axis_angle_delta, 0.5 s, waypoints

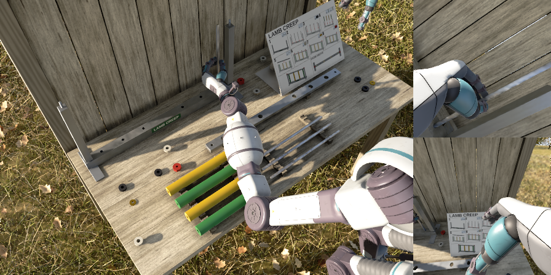R 637 -362 432, 19 42 -89, 91 -42 0, 119, tips 21 -14 152, 30 130 154, 6 130 154. L 965 28 200, 60 -80 4, -80 -60 2, 6, tips 21 -45 153, 33 -72 154, 9 -72 154. Base. Camera -1 826 1326, 49 -36 -80, -63 -78 -4

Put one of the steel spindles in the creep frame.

right position: 0.0 0.0 0.1; rotation: -0.26 -0.81 0.52 0.8; thumb: 0.0 0.0 0.0; index: 0.0 0.0 0.0; middle: 0.0 0.0 0.0
left position: 0.0 0.0 -0.3; rotation: 0.61 0.79 0.05 0.9; gripper: 0.8; thumb: 0.0 0.1 0.0; index: 0.0 -0.1 0.0; middle: 0.0 -0.1 0.0
